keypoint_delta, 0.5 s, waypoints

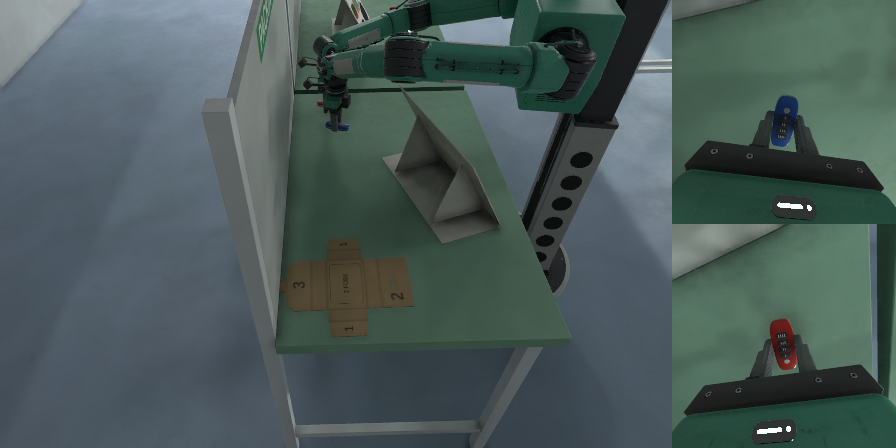R -46 935 1555, -1 100 0, 15 1 99, 30. L -11 886 1333, 0 100 -1, 32 1 95, 30. Base. Camera 980, -1 72 70, 100 1 0

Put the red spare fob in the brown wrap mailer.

R597450459495500513505500488 L500500500497499489504500512 B500500500
